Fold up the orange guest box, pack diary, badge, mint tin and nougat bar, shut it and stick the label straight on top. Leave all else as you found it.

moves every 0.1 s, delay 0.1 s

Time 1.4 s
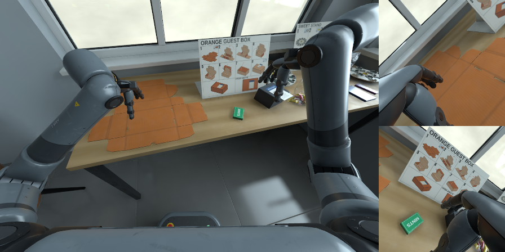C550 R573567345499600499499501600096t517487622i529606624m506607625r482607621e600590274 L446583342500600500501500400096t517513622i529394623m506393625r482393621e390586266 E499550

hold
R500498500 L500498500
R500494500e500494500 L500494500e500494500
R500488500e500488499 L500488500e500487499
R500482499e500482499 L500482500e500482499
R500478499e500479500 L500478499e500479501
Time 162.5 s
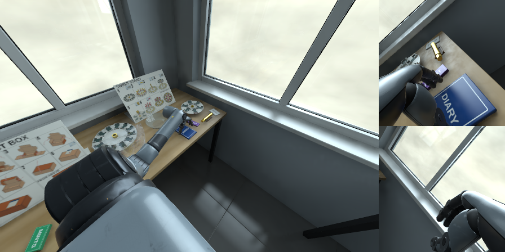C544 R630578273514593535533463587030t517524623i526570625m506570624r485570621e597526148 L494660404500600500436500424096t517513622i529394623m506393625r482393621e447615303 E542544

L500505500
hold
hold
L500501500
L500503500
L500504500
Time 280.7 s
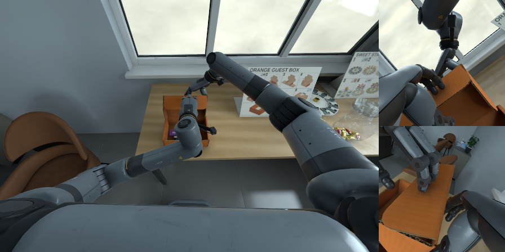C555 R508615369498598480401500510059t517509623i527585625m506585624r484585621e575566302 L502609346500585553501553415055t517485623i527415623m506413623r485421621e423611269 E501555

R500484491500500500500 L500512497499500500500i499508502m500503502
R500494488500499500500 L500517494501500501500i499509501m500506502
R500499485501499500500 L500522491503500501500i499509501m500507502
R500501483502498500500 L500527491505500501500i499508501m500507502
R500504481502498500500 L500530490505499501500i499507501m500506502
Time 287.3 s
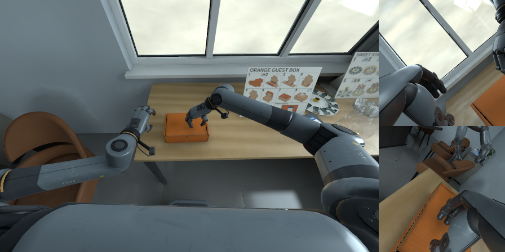C555 R512629343500600501400500499037t517520624i526573625m506574625r485573621e600575284 L452609340510585552480553418039t517479623i526425625m506423624r485424621e373552245 E501555

R537460502504521506500t500503500i500497500m500496500r500497500e539478470 L479459525491510502500t500502500m500502500
R540461502504524507500t500502500i500498500m500498500 L485451518493507501500
R537462503504524507500t500510498i500494499m500497499 L488449514495505501500m500501500
R532466503504521506500t500502500i500499500m500499500 L490453512496504501500
R529470503503519505500t500504499i500497499m500498499 L490458511496504501500
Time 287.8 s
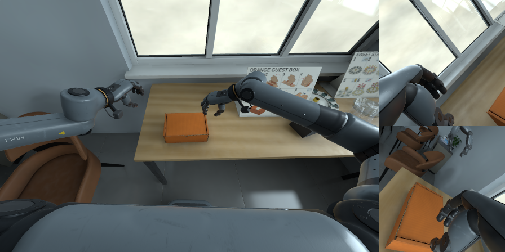C555 R529610345491599510408488536029t517525623i526569624m506571624r485570621e618563267 L443587349514591540468542415040t517481623i526425625m506425625r485425621e375526242 E501555

R531468504503520506500t500497501i500501500m500501500 L491463510497503500500
R535464503504523507500i500501500m500499500 L494469508498502500500
R538462502505524507500t500498501m500500501 L497480505498502501500
R539460503505525507500
R538460504504525507500 L499499500
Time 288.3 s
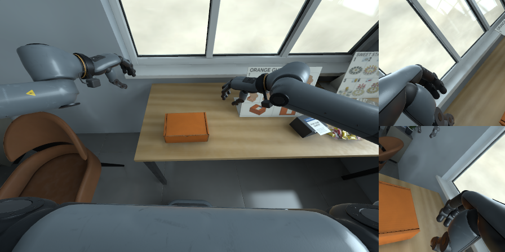C555 R548590347486596523433474569030t517523624i526570624m506570625r485570621e626545247 L440571353515593534462537415040t517481623i526425625m506425625r485425621e378519240 E501555

R536461504504524506500
R531466503504521506500
R523474502503516505500
R514485501502510503500
hold
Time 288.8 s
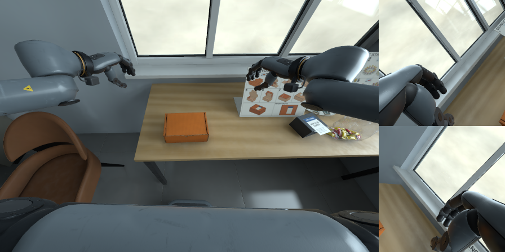C555 R565572350487593535466463586030t517524624i526570624m506570625r485570621e621518234 L440571353515593534463537415040t517481623i526425625m506425625r485425621e378519240 E501555

L500500501
hold
R501500500
B500500498
B500500493
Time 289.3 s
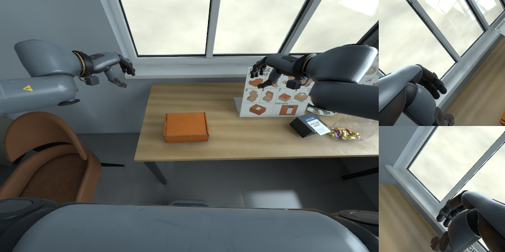C555 R565572349487593535468462587030t517524624i526570624m506570625r485570621e621518233 L440571353515593534463537415040t517481623i526425625m506425625r485425621e378519240 E501555

B500500486
B500500478
B500500472
L502500500 B500500466
R501500499 B500500460
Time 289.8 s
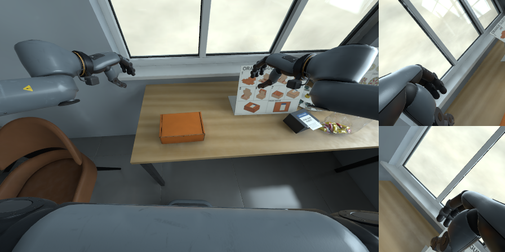C555 R565572349487593535468462587030t517524624i526570624m506570625r485570621e621518233 L440571353515593534463537415040t517481623i526425625m506425625r485425621e378519240 E501555

B500500455
B500500449
B500500444
R501500500 L501499500 B500500438
B500500434
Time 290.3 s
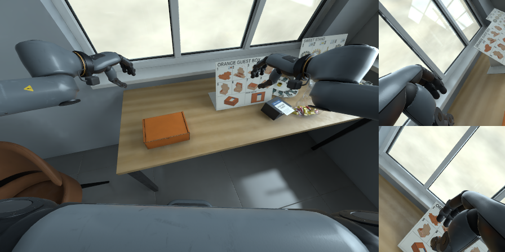C555 R566572349487593535468462587030t517524624i526570624m506570625r485570621e621517230 L440571353515593534463537415040t517481623i526425625m506425625r485425621e379520243 E501555

L501500500 B500500430
B500500426
R501499499 B500500423
B500500421
B500500419
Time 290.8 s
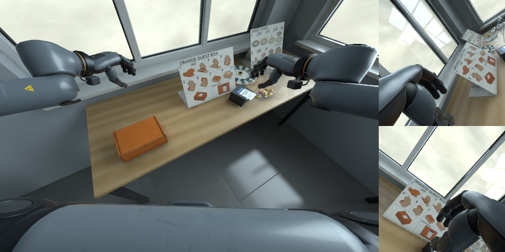C555 R566572349487593535468462587030t517524624i526570624m506570625r485570621e621517229 L441571353515593534463537415040t517481623i526425625m506425625r485425621e379520244 E501555

B500500416
R500500500 B500500415
B500500415
B500500415
B500500415
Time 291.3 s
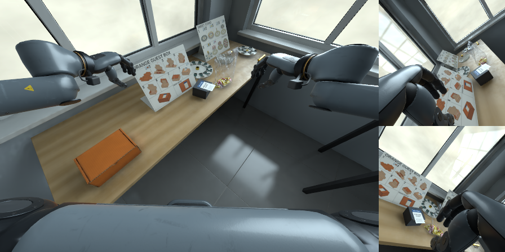C555 R566572349487593535468462587030t517524624i526570624m506570625r485570621e621517229 L441571353515593534463537415040t517481623i526425625m506425625r485425621e379520244 E501555

B500500416
B500500418
B500500420
B500500423
B500500427
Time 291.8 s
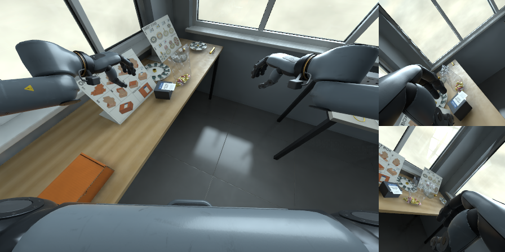C555 R566572349487593535468462587030t517524624i526570624m506570625r485570621e621517230 L441571353515593534463537415040t517481623i526425625m506425625r485425621e378520244 E501555

B500500430
B500500434
B500500439
R499500500 B500500444
B500500449
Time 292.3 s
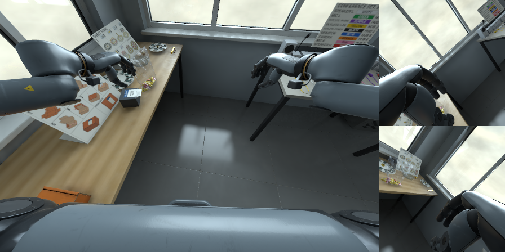C555 R566572349487593535468462587030t517524624i526570624m506570625r485570621e620517233 L441571353515593534463537415040t517481623i526425625m506425625r485425621e378520240 E501555

B500500455
B500500461
L499500500 B500500468
R499500500 B500500474
L498500499 B500500480
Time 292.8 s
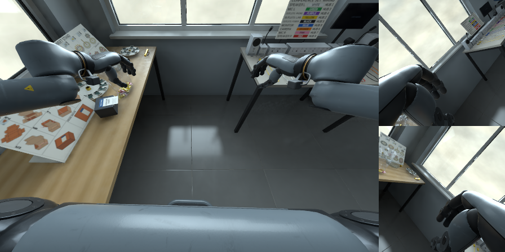C555 R566572349487593535468462587030t517524624i526570624m506570625r485570621e621517232 L440571353515593534463537415040t517481623i526425625m506425625r485425621e378520241 E501555

B500500487
R499500500 B500500494
hold
hold
hold
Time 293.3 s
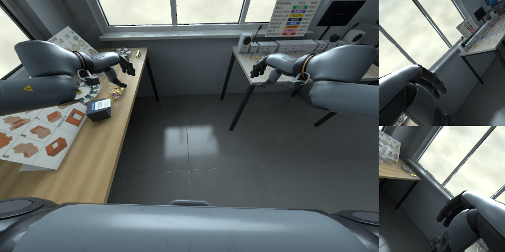C555 R565572350487593535468462587030t517524624i526570624m506570625r485570621e621518233 L440571353515593534463537415040t517481623i526425625m506425625r485425621e378519240 E501555

B502500500
B506500500
B513500500
B519500501
B525500501
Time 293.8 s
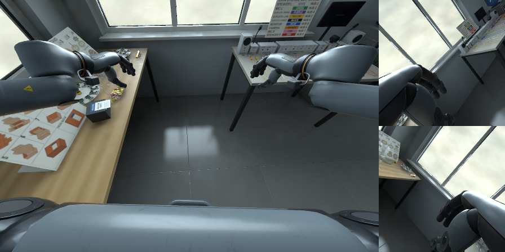C555 R565571350487592536468462587030t517524624i526570624m506570625r485570621e621518236 L440571353515593535463538415040t517481623i526425625m506425625r485425621e378519242 E501555

B531500502
B538500502
B543500502
B547500502
B552500503
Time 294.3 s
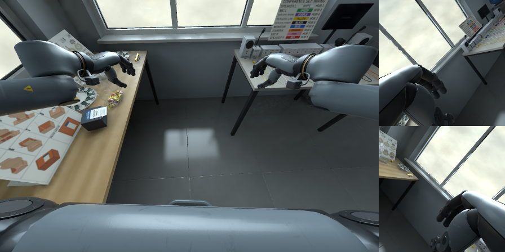C555 R565572350487593536468462587030t517524624i526570624m506570625r485570621e621518237 L440571353515593534463537415040t517481623i526425625m506425625r485425621e378519243 E501555

B557500503
B561500503
B563500503
B567500503
B569500503
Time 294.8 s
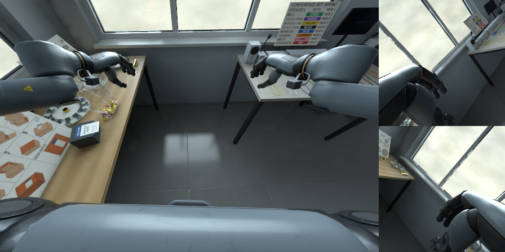C555 R565572350487593535468462587030t517524624i526570624m506570625r485570621e621518237 L440571353515593534463537415040t517481623i526425625m506425625r485425621e378519244 E501555

B571500503
B572500503
B572501504
B572501504
B572500502
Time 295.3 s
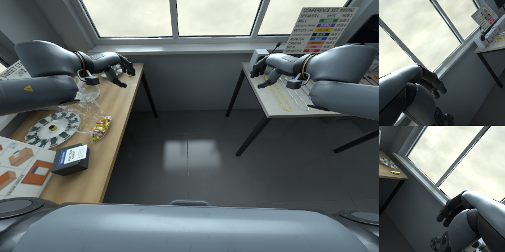C555 R565572349487593535468462587030t517524624i526570624m506570625r485570621e621518237 L440571353515593534463537415040t517481623i526425625m506425625r485425621e378519243 E501555

B572500500
B570500502
B567500503
B564500503
B561500503
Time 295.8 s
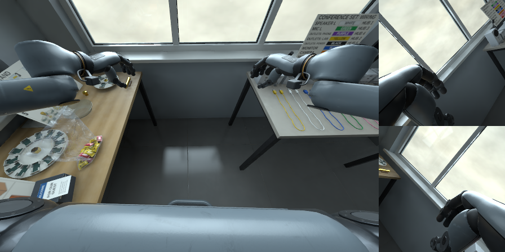C555 R565572349487593535468462587030t517524624i526570624m506570625r485570621e621518236 L440571353515593534463537415040t517481623i526425625m506425625r485425621e378519243 E501555

B557500503
B553500502
B549500502
B543500502
B538500502
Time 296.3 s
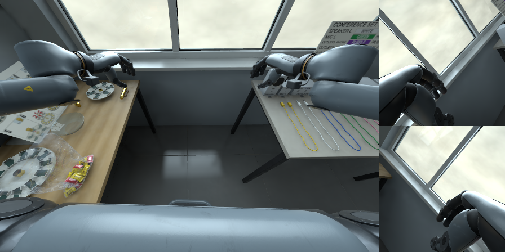C555 R565572349487593535468462587030t517524624i526570624m506570625r485570621e621518233 L440571352515593534463537415040t517481623i526425625m506425625r485425621e378519239 E501555

B532500502
B527500501
B521500501
B514500500
B507500500
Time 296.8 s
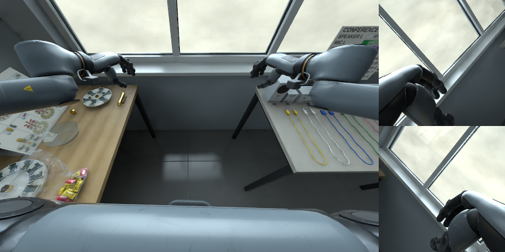C555 R565572349487593535468462587030t517524624i526570624m506570625r485570621e621518233 L440571352515593534463537415040t517481623i526425625m506425625r485425621e378519240 E501555

hold
hold
hold
hold
hold
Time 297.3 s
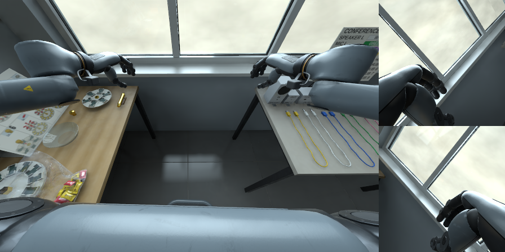C555 R565572350487593536468462587030t517524624i526570624m506570625r485570621e621518234 L440571353515593534463537415040t517481623i526425625m506425625r485425621e378519240 E501555

B500500501
B500500506
B500500512
B500500520
L499500500 B500500527
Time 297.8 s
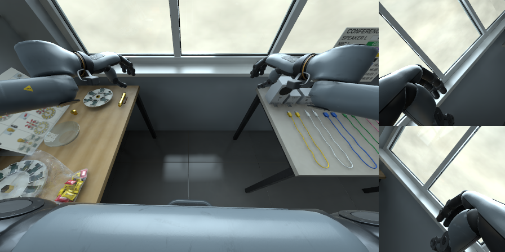C555 R565572350487593535468462587030t517524624i526570624m506570625r485570621e621518234 L440571353515593534463537415040t517481623i526425625m506425625r485425621e378519240 E501555

R499500501 B500500534
B500500539
R499500500 L499500499 B500500545
B500500550
B500500554
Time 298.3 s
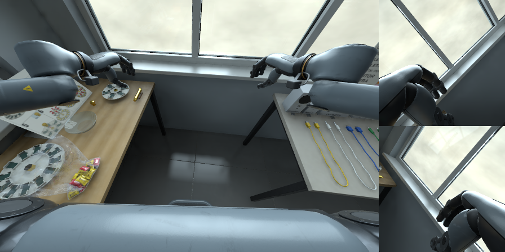C555 R565572350487593535468462587030t517524624i526570624m506570625r485570621e621519236 L440571352515593534463537415040t517481623i526425625m506425625r485425621e378519237 E501555

L499500500 B500500560
R499499500 B500500565
B500500569
B500500572
B500500577
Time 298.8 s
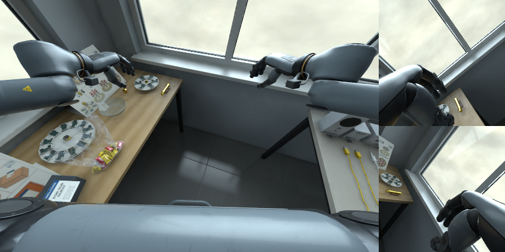C555 R565572350487593535468462587030t517524624i526570624m506570625r485570621e621519237 L440571352515593534463537415040t517481623i526425625m506425625r485425621e378519236 E501555

B500500579
L499500499 B500500581
B500500583
B500500584
B500500585
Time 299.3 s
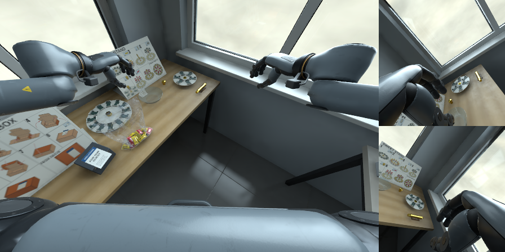C555 R565572350487593535468462587030t517524624i526570624m506570625r485570621e621519234 L440571352515593534463537415040t517481623i526425625m506425625r485425621e378518239 E501555

R499500500 B500500585
B500500585
B500500583
B500500581
B500500581
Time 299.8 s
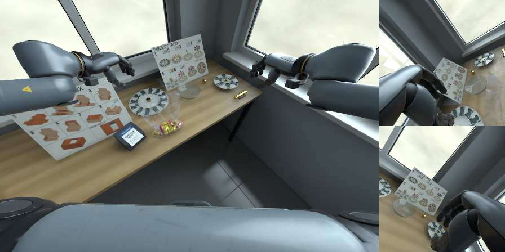C555 R565572350487593535468462587030t517524624i526570624m506570625r485570621e621519234 L440571352515593534463537415040t517481623i526425625m506425625r485425621e378518239 E501555

B500500577
B500500573
R501500499 B500500570
B500500566
L501499500 B500500561
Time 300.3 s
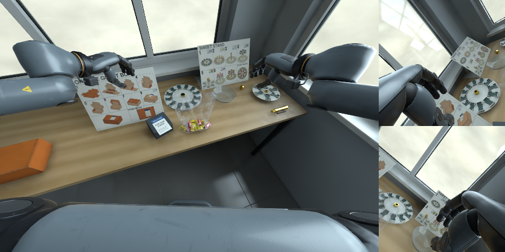C555 R565572350487593535468462587030t517524624i526570624m506570625r485570621e621519234 L440571352515593534463537415040t517481623i526425625m506425625r485425621e378518239 E501555

B500500556
B500500551
R501500500 B500500545
L501500500 B500500540
B500500534
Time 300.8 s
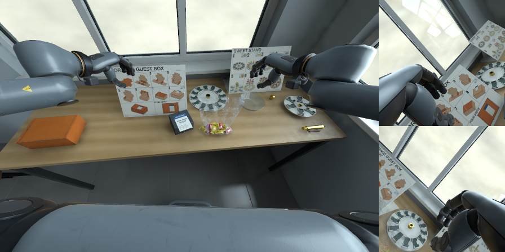C555 R565572350487593535468462587030t517524624i526570624m506570625r485570621e621519235 L440571352515593534463537415040t517481623i526425625m506425625r485425621e378519238 E501555

B500500527
R501500500 B500500520
L501500500 B500500514
R502500499 B500500507
hold
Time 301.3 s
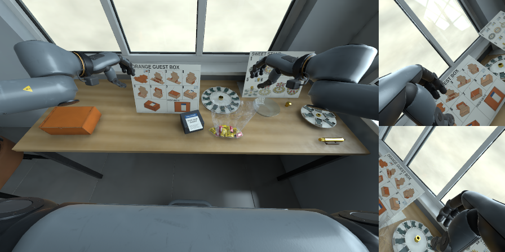C555 R566572350487593535468462587030t517524624i526570624m506570625r485570621e621518233 L440571353515593534463537415040t517481623i526425625m506425625r485425621e378519240 E501555

L501500500
hold
hold
hold
Lt500501500i500498500
Lt500508502i501491502m500495501r500505498
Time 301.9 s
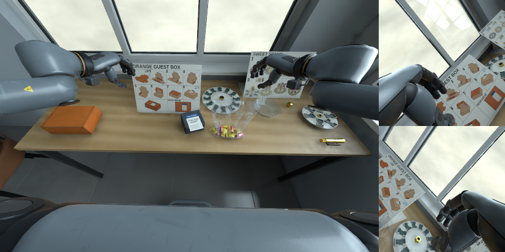C555 R566572349487593535468462587030t517524624i526570624m506570625r485570621e621518233 L440571353515593534463537415041t517482623i526424625m506425625r485425621e378519240 E501555

Lt500519501i502480501m500485501r501520487
Lt500525500i502477500m500475501r502532468
Lt500524497i502478497m500474499r502529454
Lm500482498r501516463
hold
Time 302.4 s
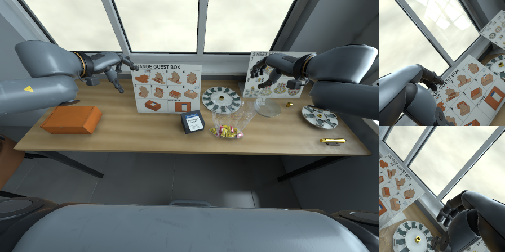C555 R566572349487593535468462587030t517524624i526570624m506570625r485570621e621518233 L440571353515593534463537415096t517510623i529396624m506396625r487460577e378519240 E501555

L499500500r500501493
Lr500500495
L505504499500498500500t500495501i499505501m500506500r500499496
L515512497500496500500t500490502i499511501m500512500r500499497
L526522495501493500500t500487502i499511501m500513501
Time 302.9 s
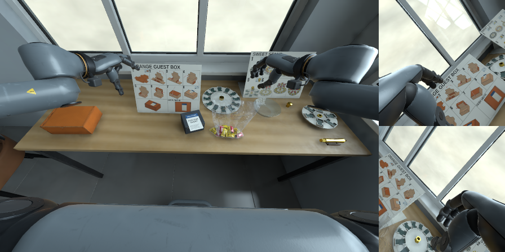C555 R566572349487593535468462587030t517524624i526570624m506570625r485570621e621518234 L443574352514593535465537414094t517509623i528400625m506399624r487460567e377523242 E501555

L537531494502490500500t500488501i499512500m500512500
L544535494502488500500i499511500m500512500
L547536494502487500500i499511500m500512500
L548536493502487500500t500497498i499511500m500512500e527581548
L548535492502487500500t500492499i499511500m500511500e536567543
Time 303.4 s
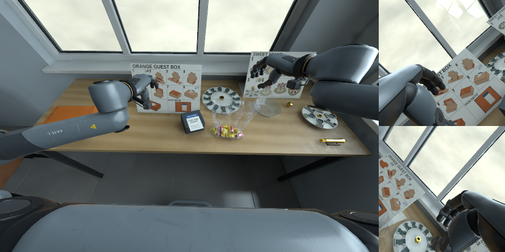C555 R566572349487593535468462587030t517524624i526570624m506570625r485570621e621518233 L465592349506591540486540410062t517496624i527417625m506418625r487460567e379565263 E501555

L548535491503487501500t500490500i500505500m500505500e545559540
L547536492502488501500t500489500i500504500m500504500e550552533
L547537492502488500500t500497500i500503500m500502500e554545527
L546536492502488500500t501489499i499508499m500508498r500500498e556537522
L546535492502487500500t500498500i500501500m500501500r500499500e559532517
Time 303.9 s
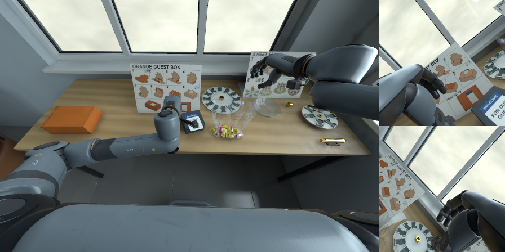C555 R566572349487593535468462587030t517524624i526570624m506570625r485570621e621518233 L490612345496590544508544411042t517485624i526426625m506426624r487460566e407592280 E501555

L546536492502487500500t500494499i500502499m500502499r500500499e561528511
L542532493502489500500t499500500i500496500m500496501r500500501e554521506
L532524494501492500500
L519515496501495500500
R498499500 L507506499
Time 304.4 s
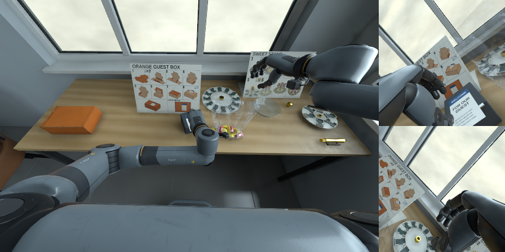C555 R565572349487593535468462587030t517524624i526570624m506570625r485570621e620518233 L509626342487588545524547415039t517481623i526425624m506425625r487460567e432603283 E501555

Lt500501500
R499500500
hold
L500506500
L500518502
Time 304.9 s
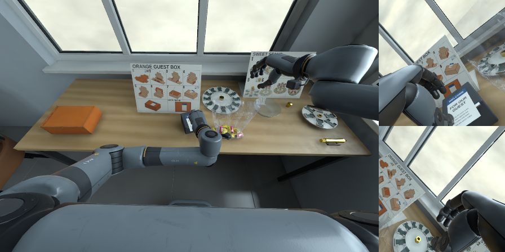C555 R565572349487593535468462587030t517524624i526570624m506570625r485570621e621518234 L509628342487588545524547415040t516481623i526425624m506425625r487460567e433603283 E501555

L501526503
R500500500 L500528504
L500524504e502502498
L499517503e501500500
L498509505
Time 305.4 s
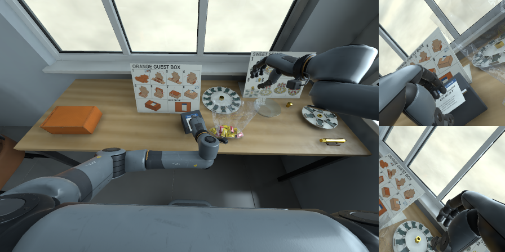C555 R565572349487593535468462587030t517524624i526570624m506570625r485570621e621518233 L509640344487588545524547415040t516481623i526425624m506425625r487460567e434605281 E501555

L497504507
L497501509
L497499509
L498496508
L498494506
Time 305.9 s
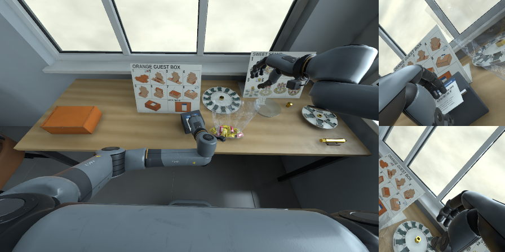C555 R565572349487593535468462587030t517524624i526570624m506570625r485570621e621518233 L508641348487588545524547415040t516481623i526425624m506425625r487460567e433604282 E501555

L499494504
hold
hold
L499500499500499500500
hold
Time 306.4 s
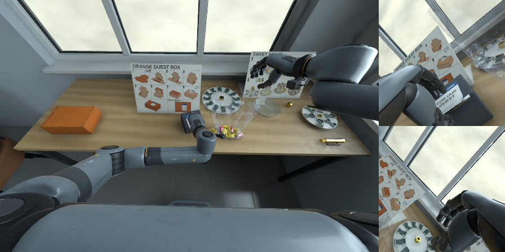C555 R565572349487593535468462587030t517524624i526570624m506570625r485570621e621518233 L508639349487588545524547415040t516481623i526425624m506425625r487460567e433603283 E501555

hold
L500499499t500495500i500504500m500505500
L501499498
L501499498i500504500m500505500
L501499498t500496500i500504500m500505500
L501499497i500504500m500505500
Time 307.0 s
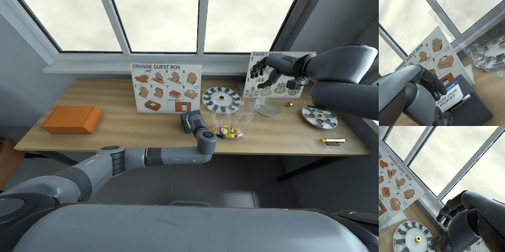C555 R565572349487593535468462587030t517524624i526570624m506570625r485570621e621518233 L508639348486588545525547415030t517477623i526429624m506431625r487460567e433604282 E501555

L501500497t500497500i500504500m500505500
L500500497t500497500i500504500m500505500
L500500498t500497500i500504500m500505500
L500499498t500497500i500504500m500505500
L501499498t500496500i500504500m500505500
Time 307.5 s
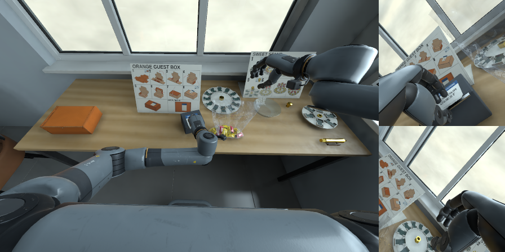C555 R565572349487593535468462587030t517524624i526570624m506570625r485570621e621518233 L508639347487588545525547415020t517473623i525435624m506438625r487460567e433604282 E501555

L501500498t500496500i500504500m500505500
L501500497t500496500i500504500m500505500
Lt500496500i500504500m500505500
L500499498t500496500i500504500m500506500
Lt500496500i500505500
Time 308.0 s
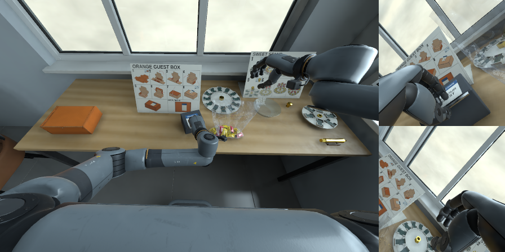C555 R565572349487593535468462587030t517524624i526570624m506570625r485570621e621518233 L509639346487588545525547415008t517467623i525441625m506445625r487460567e433604282 E501555

Lt500496500i500505500
Lt500501500i500505500m500501499
Lt500499500i500501500m500503499
Lt501494498i500501499m500505497r500500499
Lt501488497i500503498m500507497r500500497
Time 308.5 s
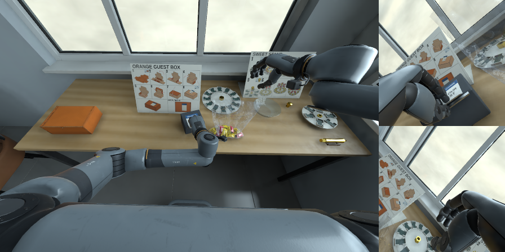C555 R565572349487593535468462587030t517524624i526570624m506570625r485570621e621518233 L509639346486588545525547415003t517466624i524446625m506447625r487460567e433604282 E501555

Lt501486496i500505498m500508496
L500497500t501489497m500509496r500500497
L500493501r500500497
L500489502r500500497e498495505
R500499499 L499485504r500500497
